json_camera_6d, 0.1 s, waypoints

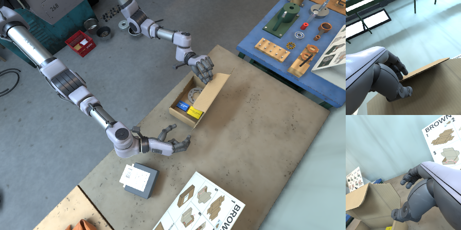R 32 72 643, 69 -51 51, 71 60 -36, 61, tips 15 9 124, 24 85 126, 5 85 125, -11 40 66, -27 38 60. L 152 -157 704, 50 86 -5, -13 13 98, 26, tips 15 -25 125, 22 -68 126, 5 -65 125, -11 -40 66, -27 -38 59. Base. Camera 802, -5 -35 -93
{"right": {"position": [0.032, 0.072, 0.643], "rotation": [0.123, -0.611, -0.782, 0.712, 0.604, -0.359], "gripper": 0.061, "thumb": [0.015, 0.009, 0.124], "index": [0.024, 0.085, 0.126], "middle": [0.005, 0.085, 0.125], "ring": [-0.011, 0.040, 0.066], "little": [-0.027, 0.038, 0.060]}, "left": {"position": [0.152, -0.157, 0.704], "rotation": [-0.857, 0.486, -0.172, -0.125, 0.127, 0.984], "gripper": 0.026, "thumb": [0.015, -0.025, 0.125], "index": [0.022, -0.068, 0.126], "middle": [0.005, -0.065, 0.125], "ring": [-0.011, -0.040, 0.066], "little": [-0.027, -0.038, 0.059]}, "base": [0.000, 0.000, 0.000]}

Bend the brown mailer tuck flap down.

{"right": {"position": [0.032, 0.071, 0.644], "rotation": [0.122, -0.614, -0.780, 0.712, 0.601, -0.362], "gripper": 0.061, "thumb": [0.015, 0.009, 0.124], "index": [0.024, 0.085, 0.126], "middle": [0.005, 0.085, 0.125], "ring": [-0.011, 0.040, 0.066], "little": [-0.027, 0.038, 0.060]}, "left": {"position": [0.149, -0.164, 0.677], "rotation": [-0.855, 0.494, -0.157, -0.089, 0.157, 0.983], "gripper": 0.027, "thumb": [0.015, -0.026, 0.125], "index": [0.022, -0.069, 0.125], "middle": [0.005, -0.066, 0.126], "ring": [-0.011, -0.040, 0.066], "little": [-0.027, -0.038, 0.059]}, "base": [0.000, 0.000, 0.000]}
